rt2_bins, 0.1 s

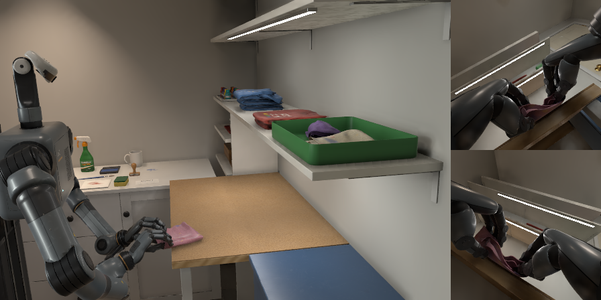R 425 5 855, 88 36 -31, 29 11 95, 0, tips 17 37 125, 24 52 125, 6 53 126, -13 48 121. L 410 87 846, 93 -26 -26, -25 8 -96, 15, tips 17 -31 123, 25 -63 124, 6 -62 124, -14 -58 121. Base. Camera 398 -1322 1463, 18 96 -22, 98 -19 -4

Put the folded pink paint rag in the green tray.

0 128 128 128 128 128 128 255 128 128 128 128 128 128 128 128 128 128 128 128 128 128 128 128 128 128 178 128 129 128 128 126 128 128 126 128 128 127 128 128 128 128
